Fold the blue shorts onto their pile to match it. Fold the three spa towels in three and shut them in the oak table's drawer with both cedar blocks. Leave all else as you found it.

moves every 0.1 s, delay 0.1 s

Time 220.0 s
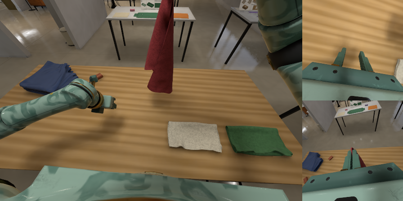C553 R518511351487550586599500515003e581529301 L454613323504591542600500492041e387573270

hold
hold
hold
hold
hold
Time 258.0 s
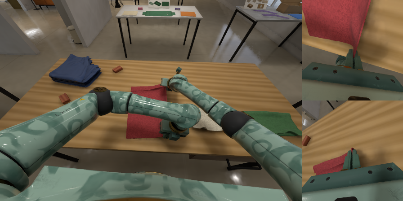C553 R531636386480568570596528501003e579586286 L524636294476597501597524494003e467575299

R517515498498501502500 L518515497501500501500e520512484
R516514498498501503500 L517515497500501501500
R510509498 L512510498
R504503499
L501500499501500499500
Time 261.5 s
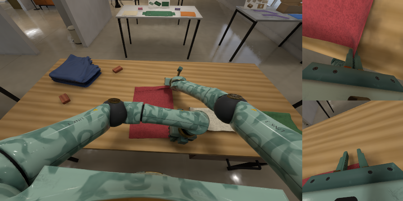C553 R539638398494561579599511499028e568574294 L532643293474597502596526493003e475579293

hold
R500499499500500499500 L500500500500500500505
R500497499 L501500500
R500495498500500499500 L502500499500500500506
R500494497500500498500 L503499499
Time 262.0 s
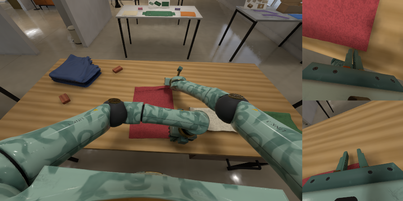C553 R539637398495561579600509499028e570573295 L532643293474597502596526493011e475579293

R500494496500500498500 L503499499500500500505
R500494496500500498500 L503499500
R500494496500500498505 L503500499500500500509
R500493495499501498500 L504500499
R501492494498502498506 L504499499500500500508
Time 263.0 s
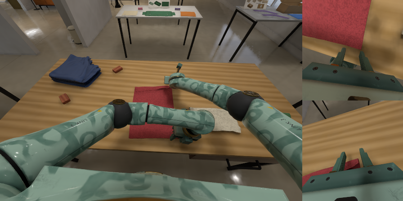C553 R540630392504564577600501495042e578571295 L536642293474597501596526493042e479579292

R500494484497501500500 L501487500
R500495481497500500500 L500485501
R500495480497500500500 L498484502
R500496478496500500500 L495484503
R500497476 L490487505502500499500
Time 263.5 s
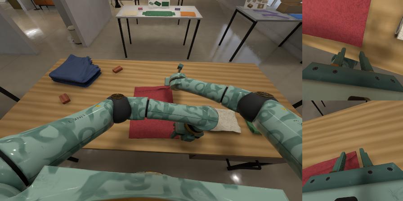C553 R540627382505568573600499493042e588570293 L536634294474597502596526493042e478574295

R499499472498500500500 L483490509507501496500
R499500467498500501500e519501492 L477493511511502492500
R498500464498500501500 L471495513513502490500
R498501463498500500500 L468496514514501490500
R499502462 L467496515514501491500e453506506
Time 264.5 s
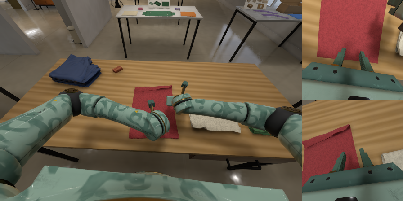C553 R539628343505572570600500494042e605576282 L507629306504589545600499493042e435577300

R497507456499500500500 L477504509510500500500
R496507456 L478505508510500500500
R496507457 L478506508511500499500
R496507456499501500500 L478506508511500499500
R497507456e500516486 L478506508511500499500
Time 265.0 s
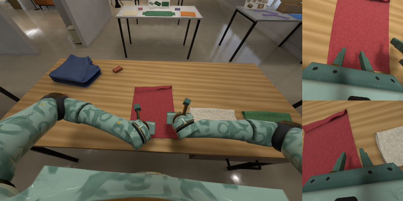C553 R538631322504572569600500494042e607582276 L495631311505580560600500493042e426578297

R497506462499500500500e499513487 L481505507509500500500
R498504478 L489502504505500500500
L496500501
hold
hold
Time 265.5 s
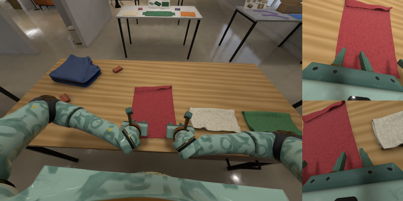C553 R537633310505573568600500494042e607588270 L489633313505573568600500493042e418578295

B498500501
B488500507
B474500514
B466500517
B470500515
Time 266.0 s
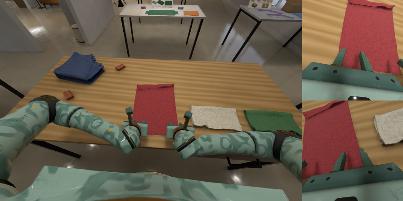C553 R537633310505573568600500494042e607588271 L489633313505573568600500493042e419578295

B483500509
hold
hold
hold
hold
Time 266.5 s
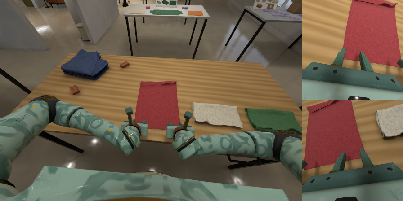C553 R537633310505573568600500493042e607588270 L489633313505573568600500493042e419578294

hold
hold
R503507501 L499507499
R506513500500499500500 L498513497500499500500
R508515500 L498515497500498500500
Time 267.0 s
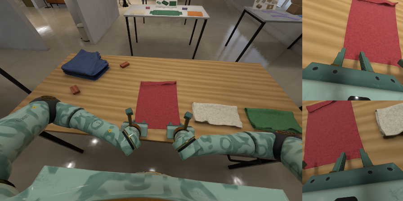C553 R539636310504573568600500494042e608587270 L489636313504573568600500494042e419579294

R506514501500499500500 L499514497
R504512501 L499513498500499500500
R503510500 L499510499
R502508499 L500509499
R501507499 L500507499
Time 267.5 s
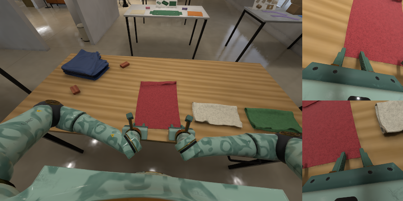C553 R541642310504573568600500495042e609587269 L488642312503573568600500495042e420582293

R500504500
L500501499
hold
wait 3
R500500499 L500500500
R500501499 L500501500
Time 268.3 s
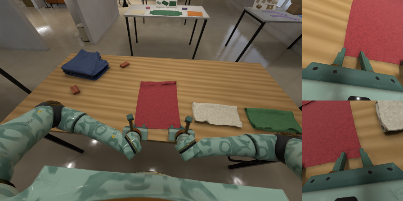C553 R541643311504573568600500495042e609587269 L488644312503573568600500495042e420582292

L500502500
R500502500 L500502500
L500502500
L500503500
hold
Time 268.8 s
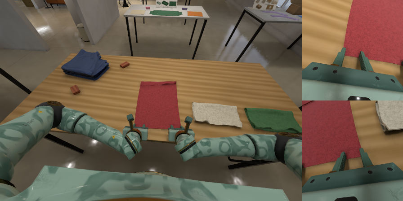C553 R541644311504573568600500495042e609588269 L488644312503573568600500495042e420583293

R500502500 L500502500
hold
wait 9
R499502500499499500494 L500502500499500500494
L501502500
R498501500500500500495 L502502500500500500490
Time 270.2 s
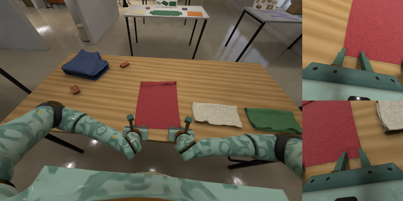C553 R541644311503573568600500496036e609587269 L488644312503573568600500495042e420583293

R498502500 L502502500
R498502500499500500495 L502502500499500500490
R497502500 L503503500
R497502500499500500494 L503502500499500500490
L502502499500500500490
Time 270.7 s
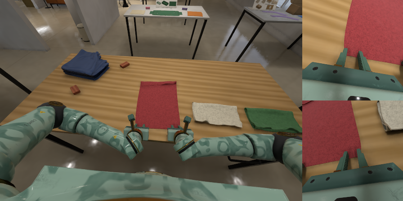C553 R539644311503573568600500495021e608588269 L490644312503573568600500495028e421583293

R498502500500500501494 L502502499500500500490
R497502500 L502503499499500500493
R498501499499500500495 L501503499499500500492
R498502499 L501502499
R497502500500500500497 L501503499499500500497
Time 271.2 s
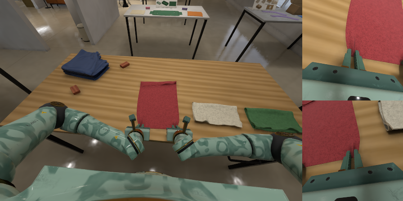C553 R538644311503573568600500495011e607589269 L491644312503573568600500495011e422584292

L502503500
R498502500 L502502500499500500495
R497502500499500500500 L503503499
hold
L501502499
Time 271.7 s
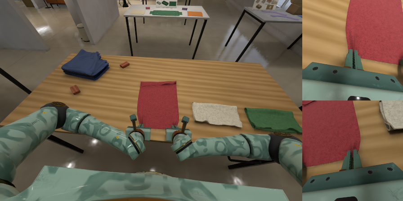C553 R537644311504573568600500495007e606589270 L492644312503573568600500495003e423584293

hold
hold
L500503499
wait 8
R500500500500500500500
hold
hold
R500500500500500500495
hold
hold
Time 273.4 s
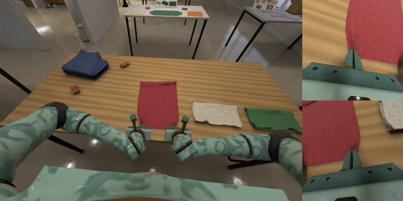C553 R537644311504573569600500495003e606589269 L492644312503573568600500495003e423584293

hold
hold
R500500500500500500510
R500500500500500500507
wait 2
R500500500500500500495
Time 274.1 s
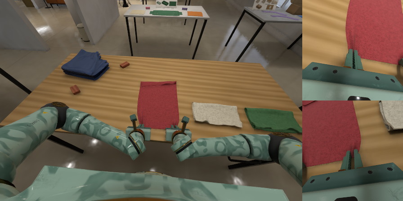C553 R537644311504573569600500495010e606589269 L492644312503573568600500495003e423584293

R500500500500500500495
hold
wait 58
R499499500494500501500 L500500500494500501500
R499497500488499501500 L500497500489500501500
R500495501487499501500 L500495501487500501500
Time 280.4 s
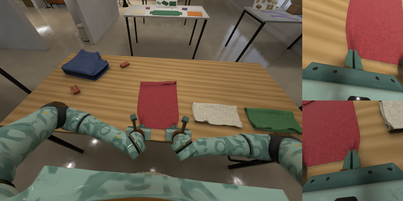C553 R537644311503576564600500495004e607588271 L492644312503576564600500495003e423582294

R500494501488500501500 L500493501487500501500
R500494500487500500500 L499492501488500501500
R501493501487500500500 L499492501488500501500
R501493501487500501500 L500493501487500501500
R500493500487500501500 L500493501487500501500
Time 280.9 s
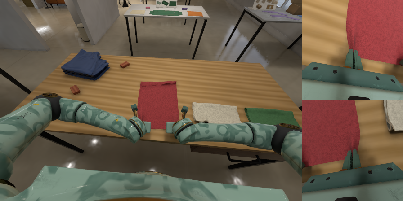C553 R537640311502589545600500496004e607582275 L491640312502589545600500495003e421575298

R500493499487500501500 L500493499487500501500
R500494498487500500500 L499493498487500501500
R501494498486500500500 L499493498486500501500
R500493498486500501500 L499494498486500501500
R500493498486500501500 L500494498486500501500
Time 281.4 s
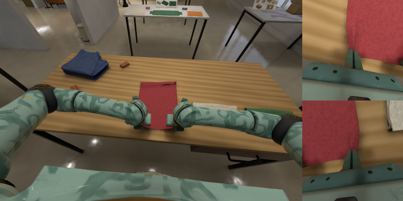C553 R538637311501598521600500496004e607576280 L491637312501598522600500495003e420569300

R500493498486500501500 L500493498486500501500
R500493498486500501500 L500493498486500501500
R500493497485500501500 L499493498486500501500
R500493497486500500500 L499493497486500501500
R500492497486500500500 L499492498486500501500
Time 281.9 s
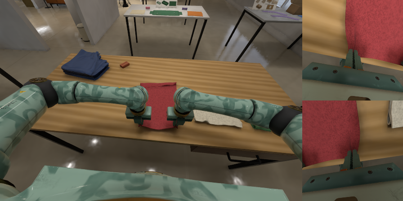C553 R538633309499600495600500496004e604572285 L491634311499600496600500495003e422565303

R500492498486500501500 L499492498486500501500
R501493498487500501500 L500493498487500501500
R500495499492500500500 L501495498492500501500
R500498499497500500500 L500497499497500500500
hold
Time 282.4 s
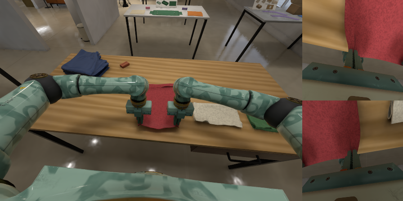C553 R537630308499597475600500496004e601569288 L491630310498597475600500495003e424563304

hold
hold
hold
hold
B502500500
B506500500
